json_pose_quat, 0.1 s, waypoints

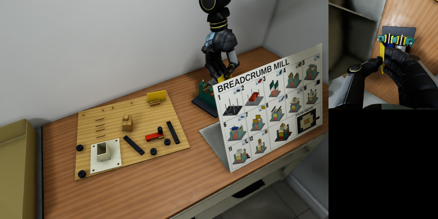R 681 -153 165, -28 -8 -96, 92 25 -29, 0, tips 0 -12 175, 30 9 178, 0 9 178, -30 10 178. Base. Camera 220 311 653, 62 -25 -74, -45 -89 -8
{"arm": {"position": [0.681, -0.153, 0.165], "rotation": [0.089, -0.599, -0.787, 0.119], "gripper": 0.000, "thumb": [0.000, -0.012, 0.175], "index": [0.030, 0.009, 0.178], "middle": [0.000, 0.009, 0.178], "ring": [-0.030, 0.010, 0.178]}, "base": [0.000, 0.000, 0.000]}

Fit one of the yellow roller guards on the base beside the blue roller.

{"arm": {"rotation": [0.082, -0.600, -0.788, 0.109], "thumb": [0.000, 0.013, 0.162], "index": [0.030, -0.004, 0.172], "middle": [0.000, -0.005, 0.172], "ring": [-0.030, -0.004, 0.172]}, "base": [0.000, 0.000, 0.001]}
